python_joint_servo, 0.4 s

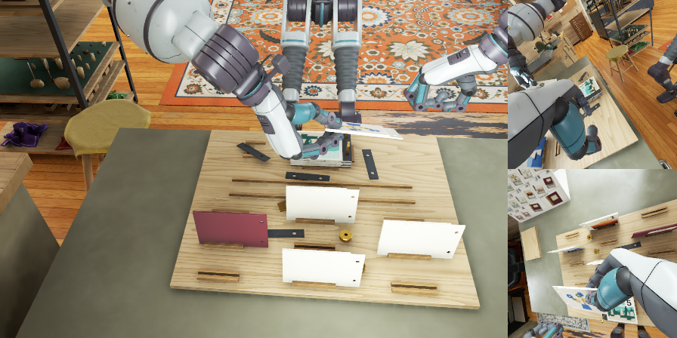R joints 128 37 -102 87 -53 61 -101, 759 13 215, -52 77 -37, 52 -5 -85, 0, tips 22 46 153, 30 67 154, 6 66 155. L joints 116 69 -89 115 114 -61 -52, 595 239 138, 0 0 -100, 0 100 0, 13, tips 24 -35 133, 26 -82 135, 9 -54 93. Torso joints 370. Base. Camera 1431 -30 772, -71 -11 -70, -11 99 -5
right.servo_j([2.229, 0.645, -1.776, 1.515, -0.930, 1.072, -1.755])
right.gripper.move(0.000)
right.move_thumb(0.022, 0.046, 0.153)
right.move_index(0.030, 0.067, 0.154)
right.move_middle(0.006, 0.066, 0.155)
left.servo_j([2.019, 1.208, -1.556, 2.011, 1.994, -1.073, -0.904])
left.gripper.move(0.013)
left.move_thumb(0.024, -0.035, 0.133)
left.move_index(0.026, -0.082, 0.135)
left.move_middle(0.009, -0.054, 0.093)
torso.move(0.370)
base.move(0.000, 0.000, 0.000)

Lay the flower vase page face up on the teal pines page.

right.servo_j([2.146, 0.719, -1.831, 1.556, -0.769, 1.222, -1.727])
right.move_thumb(0.023, 0.060, 0.149)
right.move_index(0.029, 0.059, 0.151)
right.move_middle(0.007, 0.060, 0.152)
left.servo_j([2.019, 1.207, -1.556, 2.011, 1.993, -1.074, -0.903])
